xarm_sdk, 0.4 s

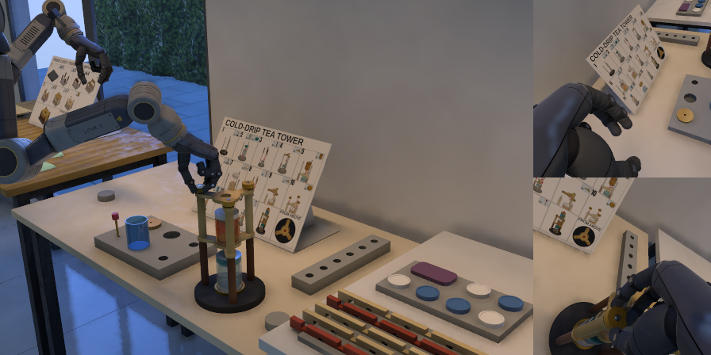R 429 -483 263, 0 0 -100, 99 -12 0, 12, tips 12 33 123, 24 65 125, 1 55 123, -10 41 61, -21 40 55. L 463 157 396, -24 -35 -91, -82 58 0, 32, tips 15 -24 124, 24 -70 125, 6 -70 125, -10 -40 66, -21 -39 60. Base. Camera -239 -1643 772, 56 76 -35, 80 -60 -2
right.set_servo_cartesian([429.3, -482.8, 263.0, -179.9, -0.2, 83.1])
right.set_gripper_position(110)
right.move_thumb(12.0, 32.7, 123.3)
right.move_index(23.6, 64.9, 125.4)
right.move_middle(1.3, 55.3, 122.6)
right.move_ring(-10.0, 40.5, 60.9)
right.move_little(-20.7, 39.6, 55.5)
left.set_servo_cartesian([463.0, 156.6, 396.3, -180.0, -25.1, -125.2])
left.set_gripper_position(280)
left.move_thumb(14.7, -23.5, 124.2)
left.move_index(23.6, -70.2, 125.5)
left.move_middle(6.1, -70.1, 124.7)
left.move_ring(-9.8, -40.1, 65.9)
left.move_little(-21.2, -38.8, 59.7)
base.move(0.0, 0.0, 0.0)

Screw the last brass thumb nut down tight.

right.set_servo_cartesian([430.2, -481.8, 264.1, -180.3, 0.0, 64.1])
right.set_gripper_position(0)
right.move_thumb(21.1, 69.6, 104.6)
right.move_index(20.6, 39.9, 115.4)
right.move_middle(4.8, 45.4, 117.3)
right.move_ring(-9.9, 41.6, 57.4)
right.move_little(-20.7, 39.6, 53.5)
left.set_servo_cartesian([463.1, 157.2, 396.1, -180.0, -25.1, -125.2])
left.set_gripper_position(283)
left.move_index(23.7, -71.0, 125.4)
left.move_middle(6.1, -69.5, 124.7)
left.move_ring(-9.9, -40.3, 65.4)
left.move_little(-20.9, -38.8, 59.7)
base.move(0.0, 0.2, 0.0)
